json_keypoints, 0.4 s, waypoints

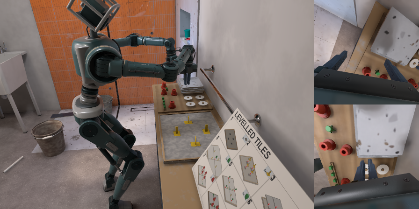R 546 -73 95, -2 1 -100, 100 -3 -2, 10. L 547 136 103, 12 -12 -98, -3 -99 12, 110. Base. Camera -9 -1280 635, 25 85 -46, 95 -30 -5
{"right": {"points": [548.7, -73.7, 215.4, 531.3, -72.7, 95.7, 561.4, -73.5, 95.1]}, "left": {"points": [531.7, 150.8, 221.1, 544.8, 71.7, 110.7, 548.3, 200.7, 95.2]}, "base": [0.0, 0.0, 0.000]}

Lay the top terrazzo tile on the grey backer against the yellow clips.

{"right": {"points": [572.8, -48.7, 209.4, 556.8, -47.6, 89.6, 586.9, -47.7, 89.3]}, "left": {"points": [567.1, 127.9, 211.3, 587.4, 47.1, 103.3, 584.1, 175.7, 84.6]}, "base": [0.1, -0.1, 0.000]}
